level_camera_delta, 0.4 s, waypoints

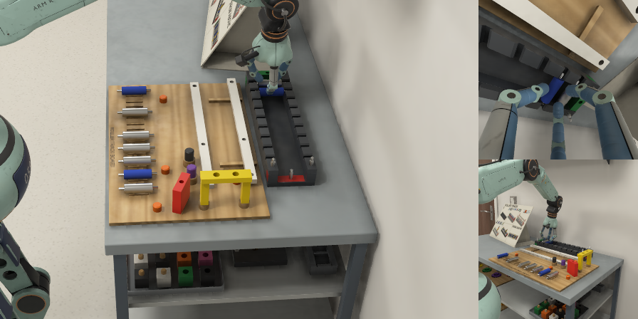R 131 1023 1561, 0 97 23, -13 -22 97, 29, tips 0 -26 147, 18 12 146, -18 10 145. Base. Camera 1951, 4 63 78, 100 -6 0

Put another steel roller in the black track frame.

R366482424488498500504t500500499i503501501m497502501 B500500500
